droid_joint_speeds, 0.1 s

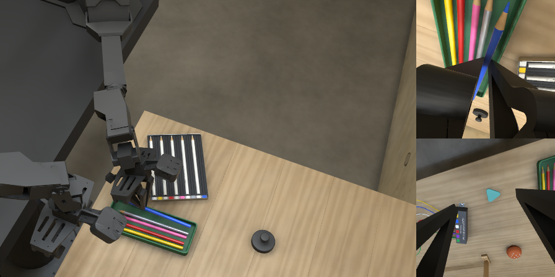R joints 36 -1 103 -1 79 38, 337 -271 193, -2 -3 -100, 3 100 -3, 66. L joints 61 58 39 -14 65 66, 414 -76 45, 35 -17 -92, 2 98 -18, 6. Camera 640 -673 1212, -11 57 -81, 94 33 11

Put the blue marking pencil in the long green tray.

[0.00, 0.00, 0.00, 0.00, 0.00, 0.00, 0.00, 0.03, 0.13, -0.18, -0.06, 0.06, 0.17, 0.98]
